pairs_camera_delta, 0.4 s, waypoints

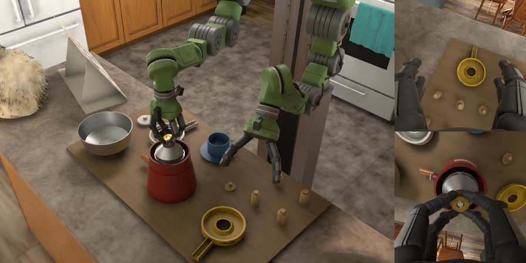R -89 16 1318, 2 78 63, 87 29 -39, 8, tips 19 -12 146, 18 12 146, -18 11 146, -18 -11 146. L 143 105 1164, -28 96 4, -89 -27 36, 126, tips 18 74 147, 18 -75 146, -18 -75 146, -18 74 146. Base. Camera 1057, -1 -78 -63

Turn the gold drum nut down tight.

R: position x=+0 y=+0 z=+0 rotation rx=-0.1 ry=+19.5 rz=+15.9 grip=-8 thumb thumb_x=+0 thumb_y=+14 thumb_z=-6 index index_x=+0 index_y=-18 index_z=-8 middle middle_x=+0 middle_y=-19 middle_z=-8 ring ring_x=+0 ring_y=+18 ring_z=-9 | L: position x=+0 y=+0 z=+0 thumb thumb_x=+0 thumb_y=-1 thumb_z=+0 index index_x=+0 index_y=+0 index_z=+0 middle middle_x=+0 middle_y=+0 middle_z=+0 ring ring_x=+0 ring_y=+0 ring_z=+0 | base forward=+0 left=+0 turn_left=+0.0
